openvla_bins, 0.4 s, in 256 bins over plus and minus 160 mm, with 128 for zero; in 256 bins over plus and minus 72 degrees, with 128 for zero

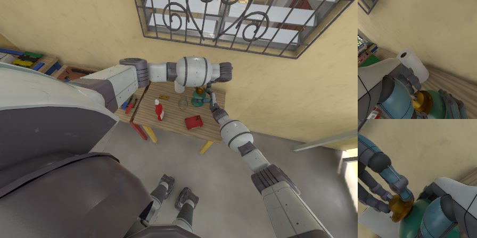R 160 -191 940, -82 -34 47, 54 -74 40, 97, tips 20 -6 154, 30 113 154, 6 111 154. L 162 -223 867, 0 46 89, 76 58 -30, 53, tips 21 -21 153, 34 -95 154, 9 -95 155. Base. Camera 834, 0 -45 -89

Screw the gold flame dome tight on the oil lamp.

128 128 128 128 128 128 176 128 128 128 128 128 128 128 128 128 128 128 128 128 128 128 60 128 117 128 128 139 128 128 140 127 128 128 128
